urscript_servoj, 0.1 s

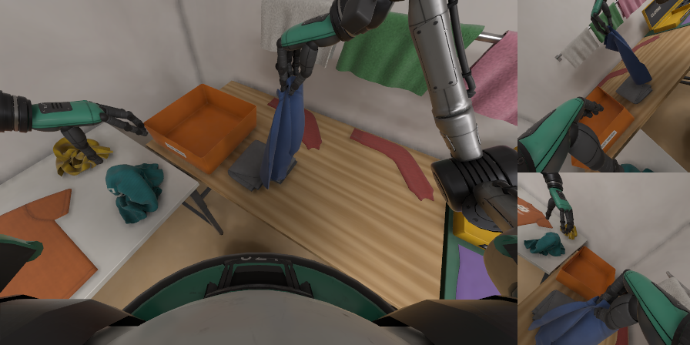R joints 56 33 -31 114 70 -88 0, 460 -61 357, 7 12 -99, 55 82 13, 0, tips 17 34 125, 19 50 125, 4 47 125, -12 47 121, -28 49 109. L joints 47 110 -55 122 136 -39 -56, 373 332 262, 12 -13 -99, -64 75 -17, 96, tips 15 12 123, 21 -105 124, 4 -106 125, -13 -107 122, -28 -104 102. Torso joints 331. Base. Head 0 54. Camera 92 0 574, 54 0 -84, 0 -100 0
servoj([0.9723, 0.5818, -0.5362, 1.9868, 1.2263, -1.5333, 0.0074]) # right
rq_move(255) # right
set_thumb([0.017, 0.034, 0.125]) # right
set_index([0.019, 0.050, 0.125]) # right
set_middle([0.004, 0.047, 0.125]) # right
set_ring([-0.012, 0.047, 0.121]) # right
set_little([-0.028, 0.049, 0.109]) # right
servoj([0.8172, 1.9224, -0.9676, 2.1378, 2.3763, -0.6890, -0.9827]) # left
rq_move(0) # left
set_thumb([0.015, 0.012, 0.123]) # left
set_index([0.021, -0.105, 0.124]) # left
set_middle([0.004, -0.106, 0.125]) # left
set_ring([-0.013, -0.107, 0.122]) # left
set_little([-0.028, -0.104, 0.102]) # left
set_torso([0.331])
set_base([0.000, 0.000, 0.0000])
set_head([0.0010, 0.9504])

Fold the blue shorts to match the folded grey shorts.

servoj([0.9547, 0.5871, -0.5394, 1.9910, 1.2194, -1.5205, -0.0001]) # right
set_thumb([0.017, 0.057, 0.115]) # right
set_index([0.019, 0.035, 0.119]) # right
set_middle([0.004, 0.041, 0.123]) # right
set_ring([-0.012, 0.047, 0.122]) # right
set_little([-0.028, 0.050, 0.109]) # right
set_thumb([0.015, 0.013, 0.123]) # left
set_index([0.021, -0.106, 0.124]) # left
set_middle([0.004, -0.107, 0.125]) # left
set_little([-0.028, -0.105, 0.103]) # left
set_base([0.000, 0.000, 0.0007])
